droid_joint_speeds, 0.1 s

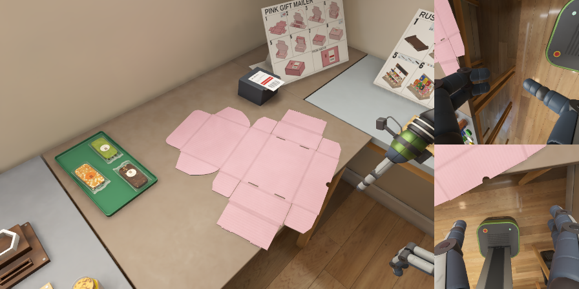R joints -7 -4 100 38 -84 91, 473 -108 111, 19 -2 -98, 4 -100 3, 126, tips 0 -75 146, 12 74 147, -12 74 147. L joints -39 -25 118 9 -103 42, 285 86 97, 44 1 -90, -90 -3 -44, 46, tips 0 32 130, 12 -31 131, -12 -31 131. Torso joints 783. Base. Camera 354 510 692, 55 -43 -72, -61 -79 1

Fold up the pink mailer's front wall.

[0.01, 0.01, -0.01, 0.00, 0.00, -0.01, 0.00, 0.000, 0.000, 0.000, 0.000, 0.000, 0.000, 0.000, 0.000, 0.000, 0.01, 0.01, -0.02, 0.00, 0.01, -0.01, 0.64, 0.000, 0.000, 0.000, 0.000, 0.000, 0.000, 0.000, 0.000, 0.000, 0.000, 0.156, -0.097, 0.23]
